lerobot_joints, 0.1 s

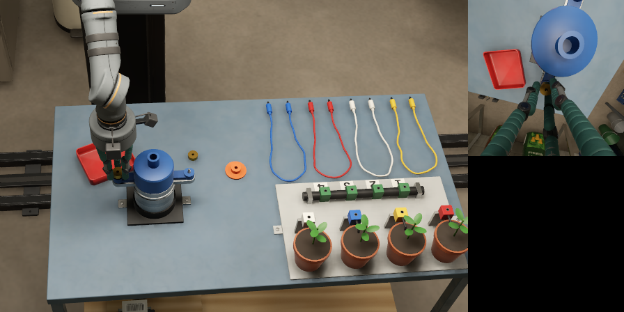R joints 21 -29 44 85 -16 59 20, 629 4 148, 0 1 -100, 48 88 1, 24. Torso joints 821. Camera 1650 99 1634, -58 10 -81, 7 99 7
{"j1.pos": 21.5, "j2.pos": -29.4, "j3.pos": 43.6, "j4.pos": 85.4, "j5.pos": -15.5, "j6.pos": 59.4, "j7.pos": 20.2, "grip.pos": 19, "t1.pos": 821.5}

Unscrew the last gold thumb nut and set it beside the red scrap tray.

{"j1.pos": 23.2, "j2.pos": -31.9, "j3.pos": 44.0, "j4.pos": 84.7, "j5.pos": -15.9, "j6.pos": 59.4, "j7.pos": -9.3, "grip.pos": 13, "t1.pos": 821.5}
